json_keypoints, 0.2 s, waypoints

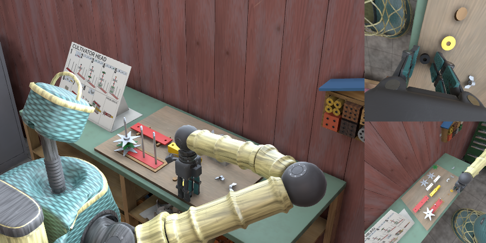R 485 -138 35, -1 0 -100, 100 -9 -1, 38. Camera -588 -949 1194, 67 52 -54, 60 -80 -3
{"arm": {"points": [485.6, -137.5, 155.1, 455.7, -135.2, 35.3, 513.8, -140.3, 34.9]}}

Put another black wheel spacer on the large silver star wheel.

{"arm": {"points": [485.3, -137.3, 154.9, 467.8, -136.1, 35.0, 501.0, -139.1, 34.8]}}
